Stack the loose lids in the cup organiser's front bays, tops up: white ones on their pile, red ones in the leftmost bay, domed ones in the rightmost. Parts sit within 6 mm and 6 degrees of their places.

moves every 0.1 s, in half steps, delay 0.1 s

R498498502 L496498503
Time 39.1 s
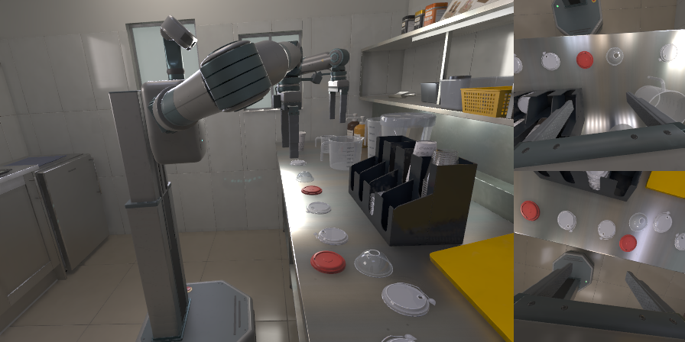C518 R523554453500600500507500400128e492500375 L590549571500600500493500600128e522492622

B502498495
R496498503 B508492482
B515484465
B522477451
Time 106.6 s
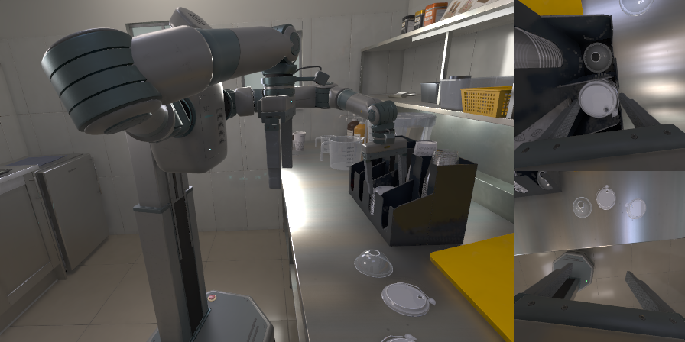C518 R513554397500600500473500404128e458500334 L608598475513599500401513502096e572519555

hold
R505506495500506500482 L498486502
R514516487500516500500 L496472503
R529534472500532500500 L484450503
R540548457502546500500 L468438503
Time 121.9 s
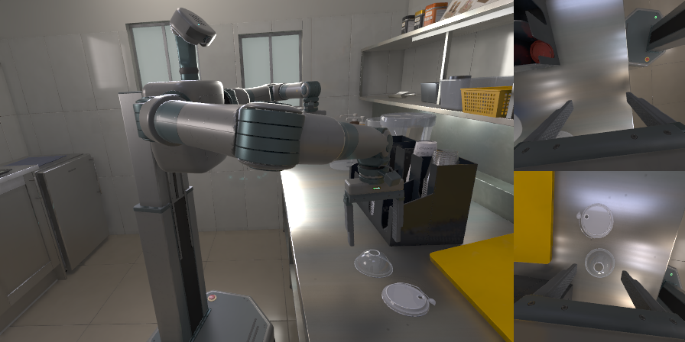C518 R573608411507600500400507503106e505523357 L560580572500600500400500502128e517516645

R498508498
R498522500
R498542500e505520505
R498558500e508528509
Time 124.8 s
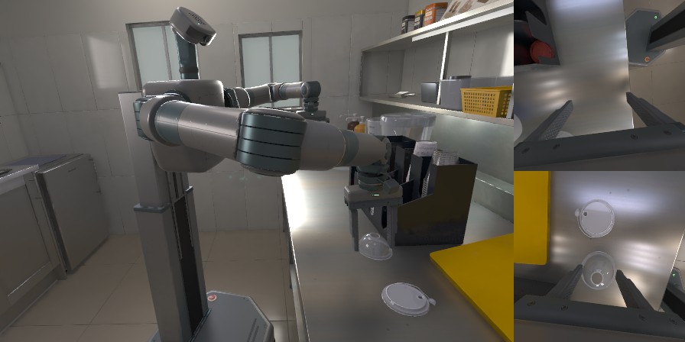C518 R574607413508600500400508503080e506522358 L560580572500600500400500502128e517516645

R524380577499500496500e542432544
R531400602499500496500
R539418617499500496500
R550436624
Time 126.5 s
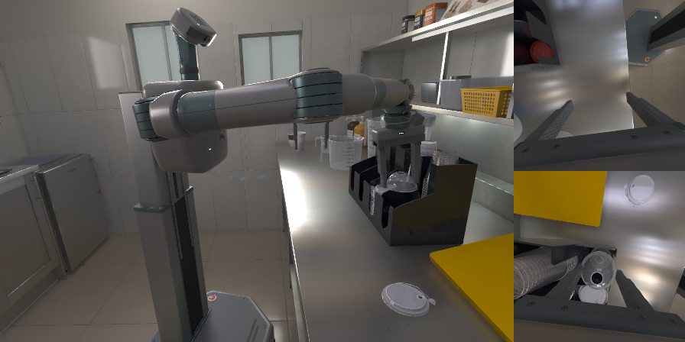C518 R605582447512599500401512503080e530511393 L560580572500600500400500502128e517516645

R506516499
R508526500
R510534498
R508544498
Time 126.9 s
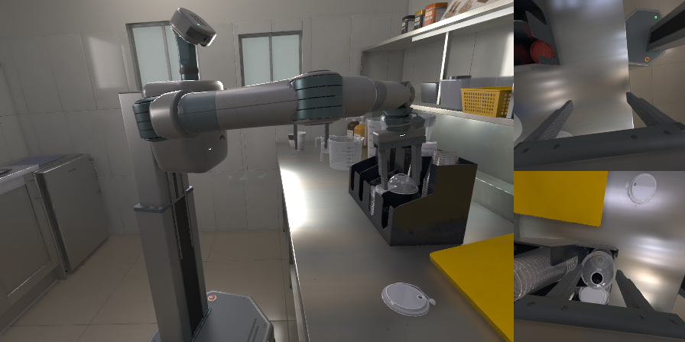C518 R606585447512599500401512502080e531513395 L560580572500600500400500502128e517516645

R505554497
R504570497
R502582498
R500586498
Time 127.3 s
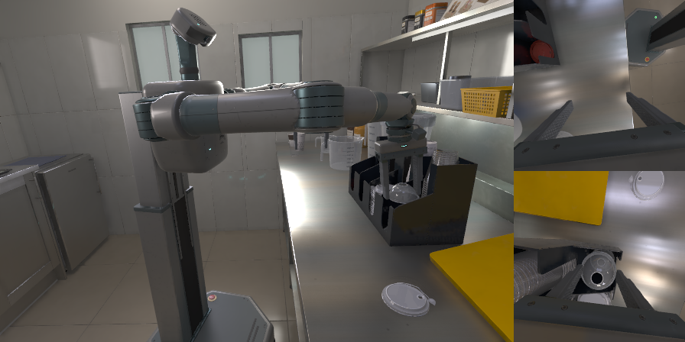C518 R608595447512599500401512503080e532519396 L560580572500600500400500502128e517516645

R500584500
R500574500
R500566500
R498552498
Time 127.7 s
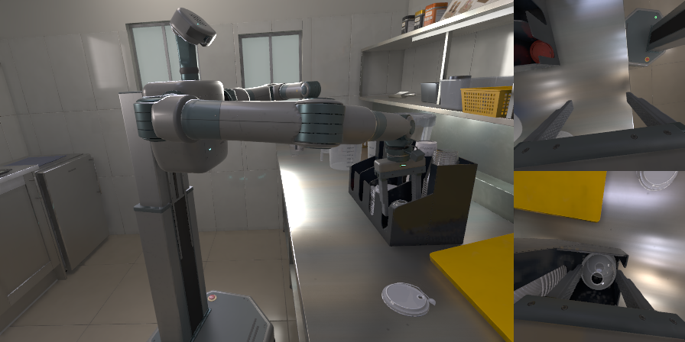C518 R608608447512599500401512503080e532527397 L560580572500600500400500502128e517516645

R498542498
R498528498
R498520498
hold
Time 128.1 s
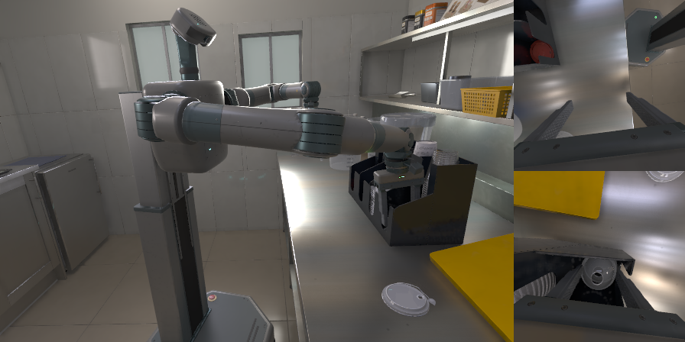C518 R608615447512599500401512503080e532531398 L560580572500600500400500502128e517516645

R498502498500500498512
hold
hold
hold
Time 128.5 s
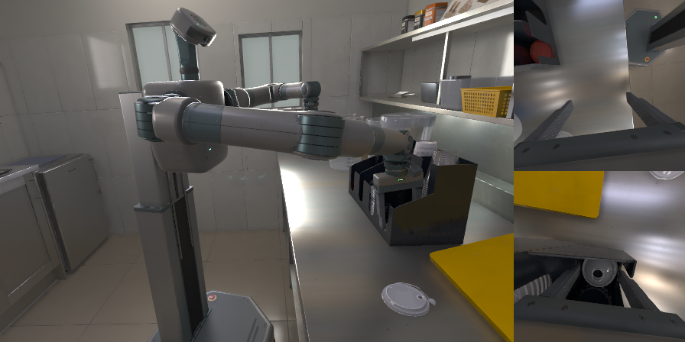C518 R608616447513599499401513502092e532531398 L560580572500600500400500502128e517516645

hold
hold
hold
hold
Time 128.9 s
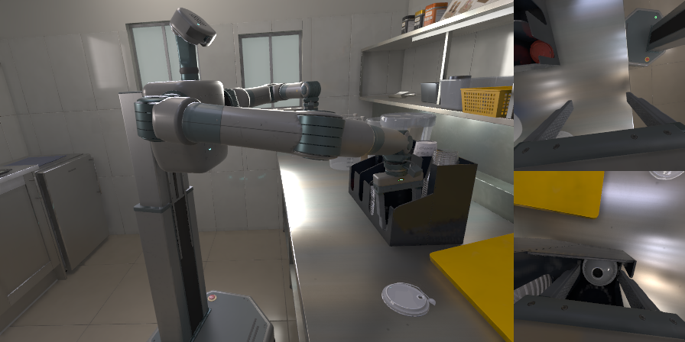C518 R608616447513599499401513502092e532531398 L560580572500600500400500502128e517516645

R496484499
R494470499
R479450498e497464486
R461438500
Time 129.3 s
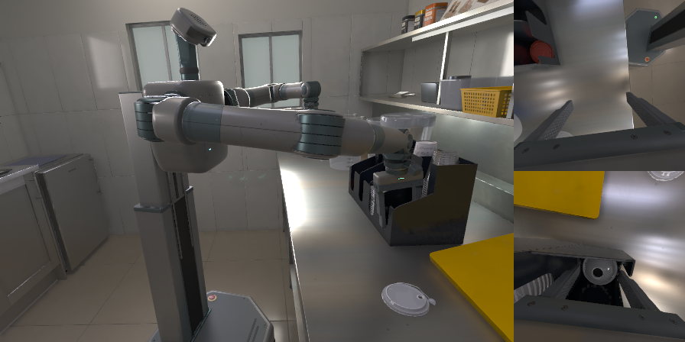C518 R608614447513599499401513503092e532529396 L560580572500600500400500502128e517516645

R431448500
R404466502
R386484501500500502500
R380490501500500502518
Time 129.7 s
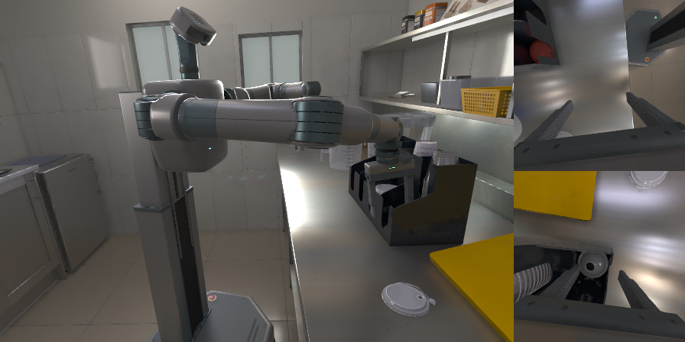C518 R597606447514599499401514502092e528522387 L560580572500600500400500502128e517516645

R378494501
R383496498
R403498484500502502500
R427500464500508502500
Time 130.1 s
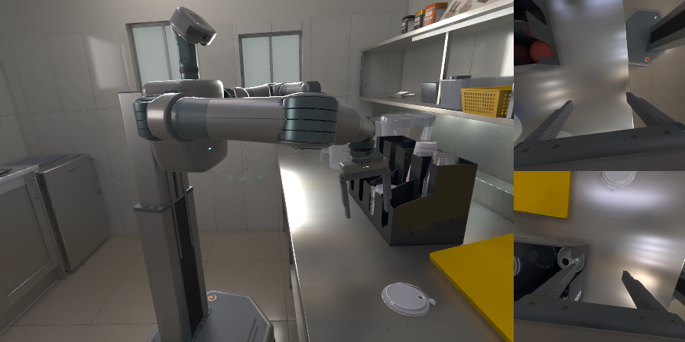C518 R578605447514599499401514503110e522521377 L560580572500600500400500502128e517516645

R458502443500520502500
R484504432500534502500
R501506424500556502500e477504470
R506506423500574502500e480504473
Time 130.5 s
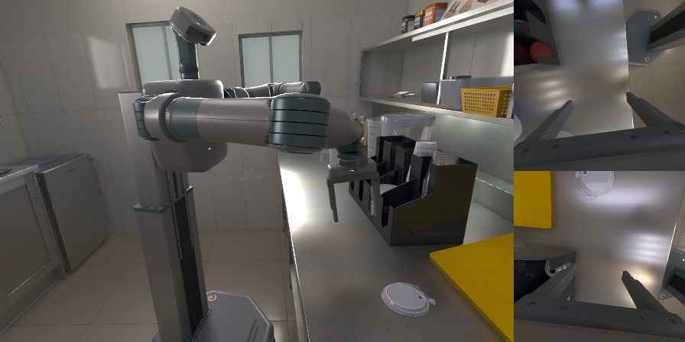C518 R572606439513599498402513515110e517521370 L560580572500600500400500502128e517516645

R508506423502588502500e483504479
R508504423502596502500e486504482
R508504421500600502500
R508504421500602502500
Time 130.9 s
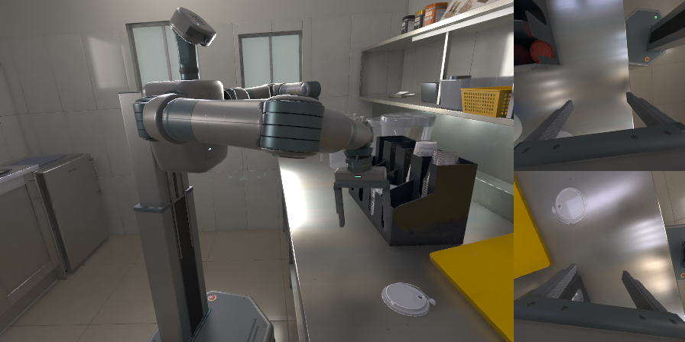C518 R574607426509599493421511560110e514521366 L560580572500600500400500502128e517516645

R508506423500602502500
R508506423502602500500
R507506425502602500500
R507506425502602500500
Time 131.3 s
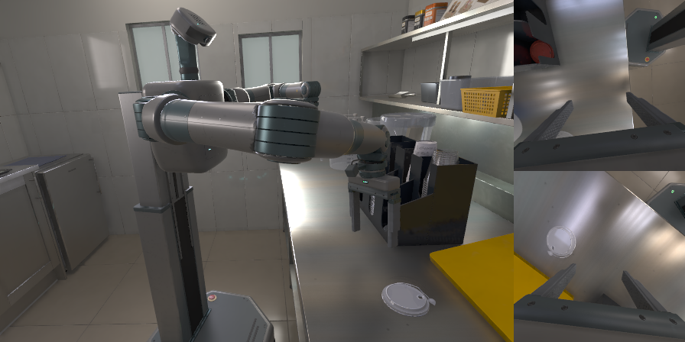C518 R576608414503600491467510594110e511523363 L560580572500600500400500502128e517516645

R507506425502602500500e487508486
R509506425502602500500e492506491
R509504425500602500500
R509504427502600500500
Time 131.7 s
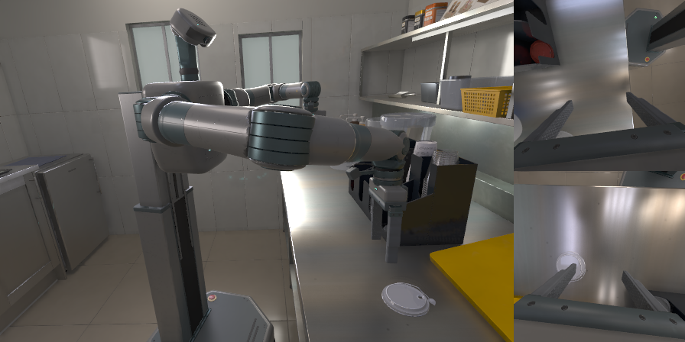C518 R577610401497600492524509597110e509524361 L560580572500600500400500502128e517516645

R509506427500594498500
R509506427500582498500
R510506429500564498500
R510504430500548498500
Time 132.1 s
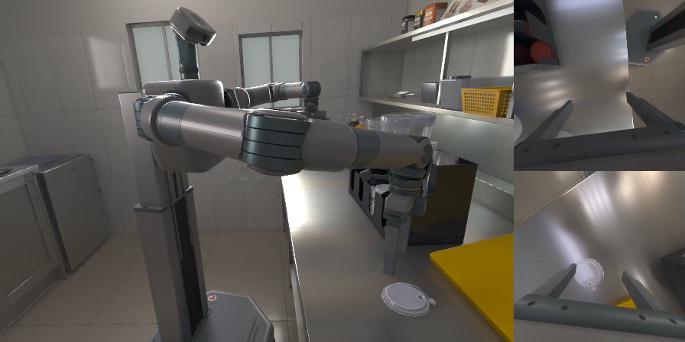C518 R579611390494600494569508572110e507526359 L560580572500600500400500502128e517516645

R508504441500528498500
R505502456500514500500
hold
hold
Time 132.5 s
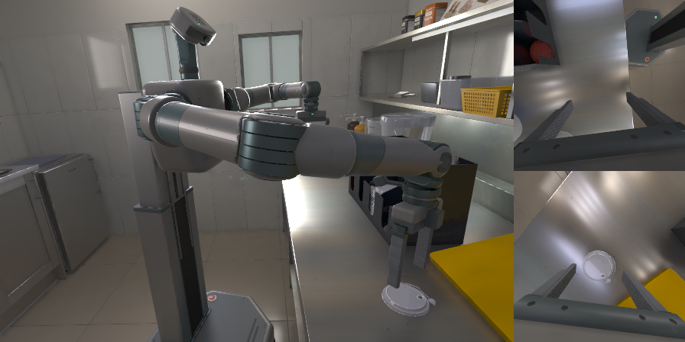C518 R581612381493600496580508559110e506527358 L560580572500600500400500502128e517516645

hold
R498498498500500498500
hold
hold
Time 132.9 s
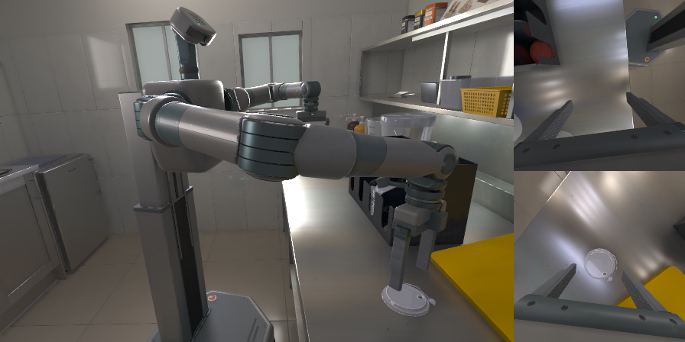C518 R581612380494600495580508559110e505527358 L560580572500600500400500502128e517516645

hold
R498510500
R498524502
R496544503
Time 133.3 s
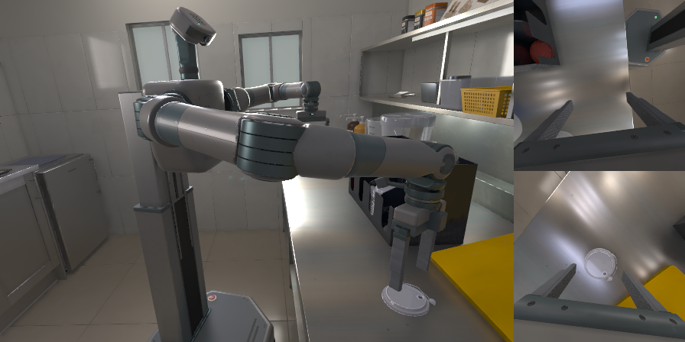C518 R581612380494600495580507559110e505528358 L560580572500600500400500502128e517516645

R496556503500502500500
R498558502
R498548500
R498536500
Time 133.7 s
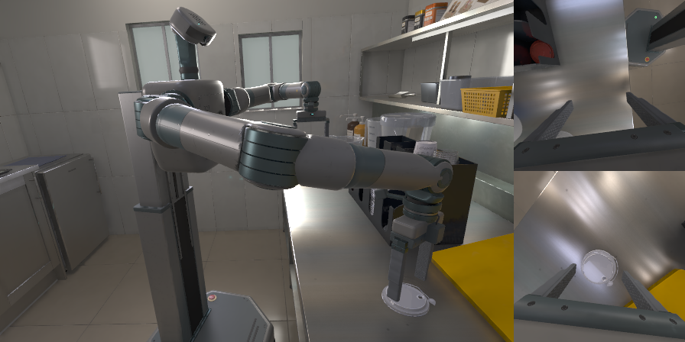C518 R581621380494600495581508559110e506533359 L560580572500600500400500502128e517516645

R498522498
hold
hold
hold
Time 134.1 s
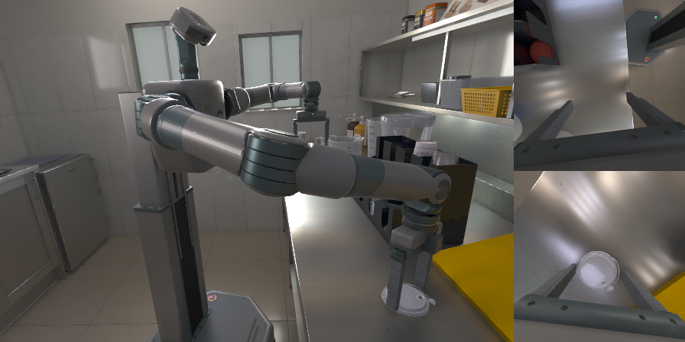C518 R581625380494600496581508558110e506534360 L560580572500600500400500502128e517516645

R498500500
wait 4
R498498500
hold
hold
R498498500500500500481
hold
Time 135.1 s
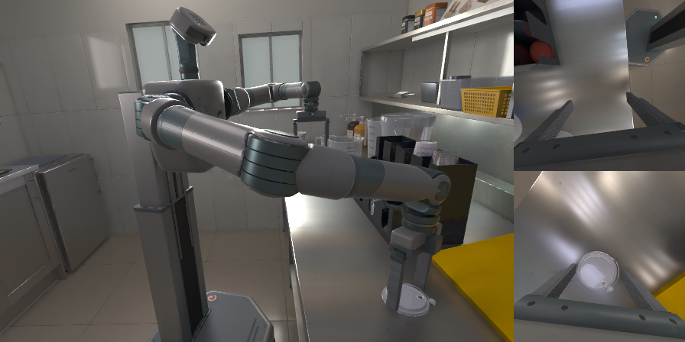C518 R581625381494600495581508558108e507534360 L560580572500600500400500502128e517516645

hold
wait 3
R496492499
R496480499
R495456505500496500500
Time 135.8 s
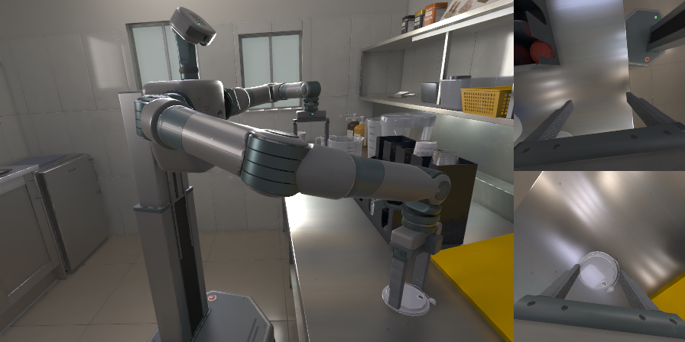C518 R581625381494600495581508558093e506534360 L560580572500600500400500502128e517516645

R493430516500490500500
R487418537500480500500
R477420566500464500500e502452498
R470434592500446502500
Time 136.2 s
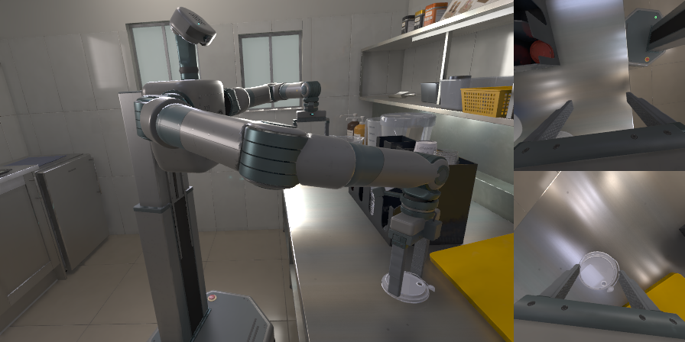C518 R580615384494600495576508564093e506528358 L560580572500600500400500502128e517516645

R466446609498426502500
R467454617498412502500
R470458619498404502500
R476456619498402502500
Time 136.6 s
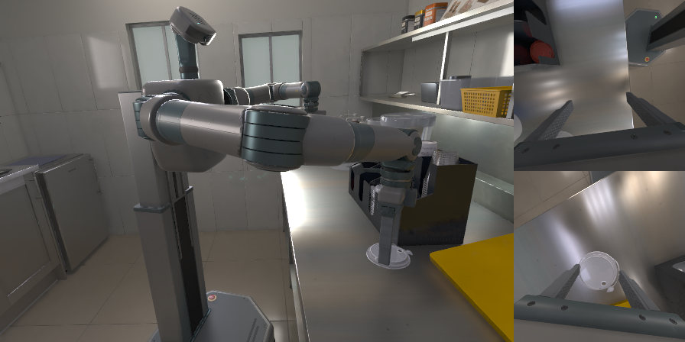C518 R575606402496600492544509589093e509522361 L560580572500600500400500502128e517516645

R481456623498400500500
R485458624500400500500e543474548
R491458624500400500500e546470556
R499458625498400500500
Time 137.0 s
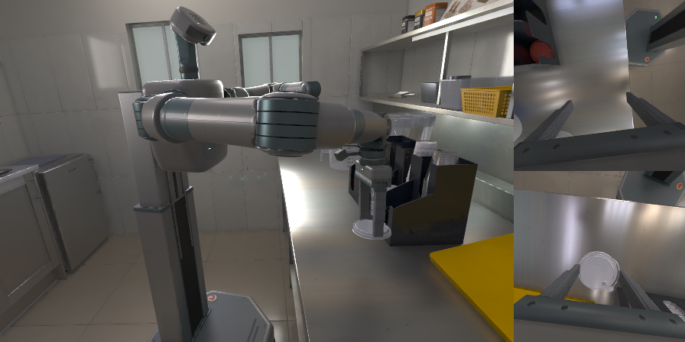C518 R573599422502599490489510599093e515518368 L560580572500600500400500502128e517516645

R508456625498398500500
R518456623500398500500
R525456621500398500500
R535458619500400498500
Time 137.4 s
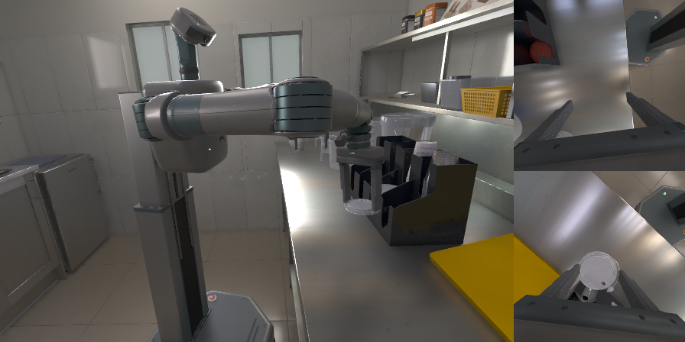C518 R574592443507599491436511576093e523513380 L560580572500600500400500502128e517516645

R539458620500400498500
R549460616500406498500
R560462610500416498500
R575468595502432498500
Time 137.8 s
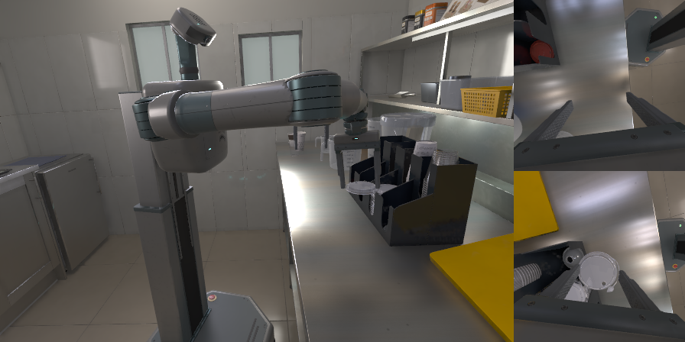C518 R582586462511599496406512531093e531511394 L560580572500600500400500502128e517516645

R591476573502450498500
R598484547502468498500
R590492522
R573498507
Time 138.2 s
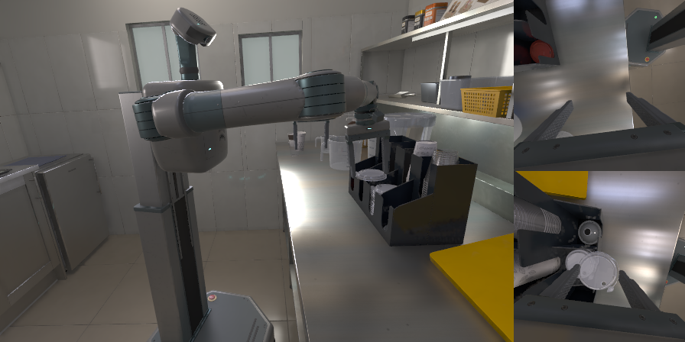C518 R596582474512599499401512504093e536512409 L560580572500600500400500502128e517516645

R553500497500498498500
R532498495
hold
R504498497
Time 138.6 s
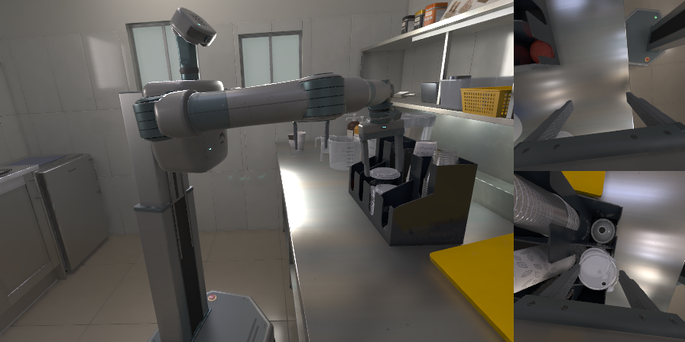C518 R605582475512599500401512502093e537513414 L560580572500600500400500502128e517516645

hold
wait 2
R498498498
R500502498
R502510498
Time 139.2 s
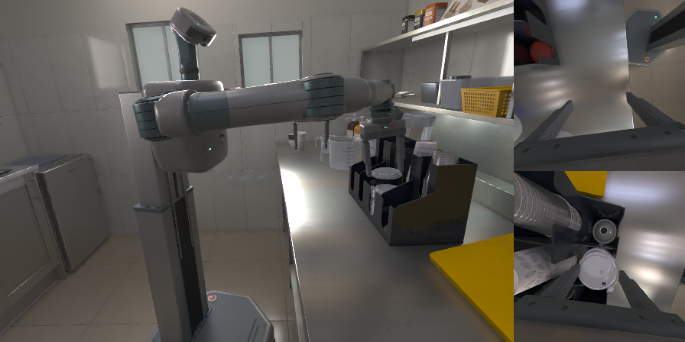C518 R606582475512599499401513502093e537513414 L560580572500600500400500502128e517516645

R504520497
R505528495
R507534496
R507540496
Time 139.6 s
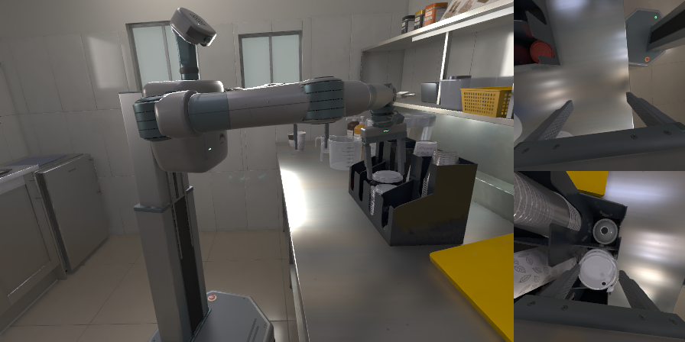C518 R607586474512599499401512502093e537515415 L560580572500600500400500502128e517516645

R506540499
R505536497
R504528499
R502520498
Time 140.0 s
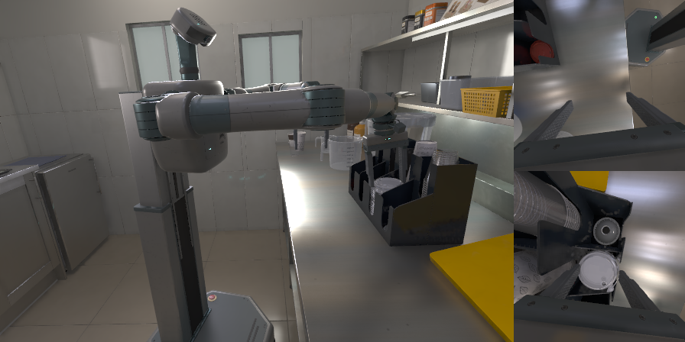C518 R608593474512599499401512502093e538519416 L560580572500600500400500502128e517516645

R500512498
hold
R498500498500500500503
hold
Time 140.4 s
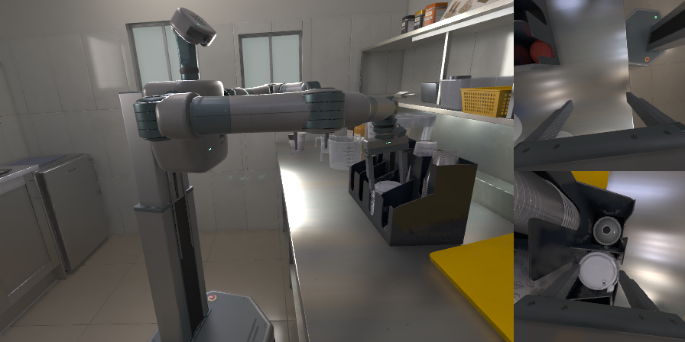C518 R609595474512599499401512502096e538520416 L560580572500600500400500502128e517516645

hold
R496498499
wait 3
R498498498
hold
hold
R496486499
R494472499
